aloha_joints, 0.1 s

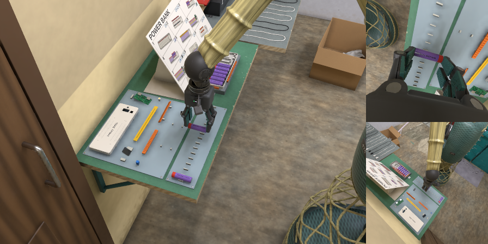R joints 148 3 16 109 -17 -41 -49, 694 -106 77, 0 0 -100, 96 -27 0, 64. Torso joints 520. Camera 650 665 926, 8 -67 -74, -100 -9 -3
[2.580, 0.059, 0.282, 1.908, -0.304, -0.720, -0.854, 0.57, 0.520]

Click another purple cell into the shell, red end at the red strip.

[2.606, 0.109, 0.221, 1.951, -0.328, -0.708, -0.903, 0.48, 0.520]
